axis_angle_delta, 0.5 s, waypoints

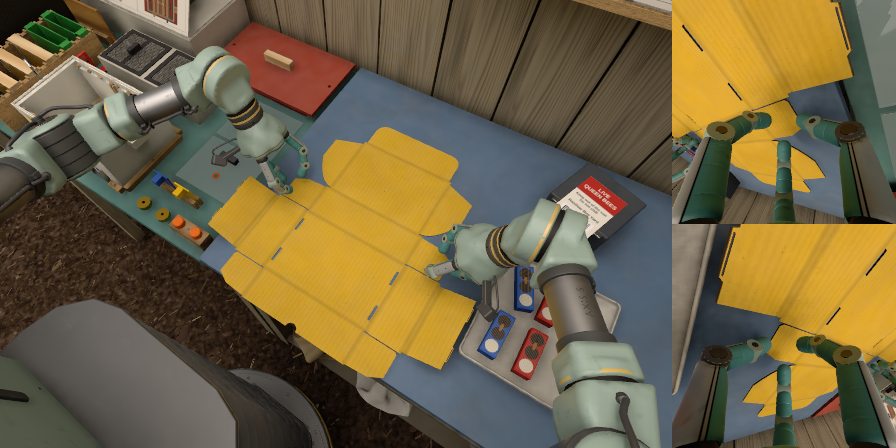R 586 -203 833, -2 42 -91, -3 91 42, 34, tips 0 -25 147, 22 12 147, -21 12 147. L 574 140 834, 1 -42 -91, -3 91 -42, 34, tips 0 25 147, 22 -13 147, -22 -12 147. Base. Camera 265 -237 1524, 35 31 -88, 58 -81 -5

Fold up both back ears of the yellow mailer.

right position: -0.1 1.8 -0.9; rotation: 0.05 -0.86 -0.50 0.1; gripper: 3.5; thumb: 0.0 0.0 0.0; index: 0.0 0.0 0.0; middle: 0.0 0.0 0.0
left position: 0.0 -1.7 -1.0; gripper: 3.4; thumb: 0.0 0.0 0.0; index: 0.0 0.0 0.0; middle: -0.1 0.0 0.0
base: 0.0 0.0 0.0
